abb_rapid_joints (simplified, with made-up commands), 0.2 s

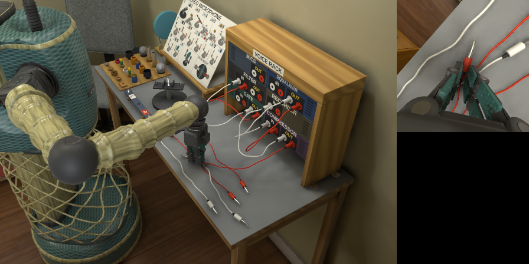R joints 109 49 64 118 -83 -74 -94, 644 -184 822, -2 1 -100, 35 94 0, 14. Torso joints 529. Camera 834 -1209 1827, -13 75 -65, 99 15 -3
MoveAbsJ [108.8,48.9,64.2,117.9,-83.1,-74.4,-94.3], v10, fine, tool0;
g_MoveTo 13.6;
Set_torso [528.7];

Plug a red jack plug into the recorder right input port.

MoveAbsJ [109.9,49.0,64.4,117.8,-82.0,-75.1,-94.7], v80, fine, tool0;
g_MoveTo 0.4;
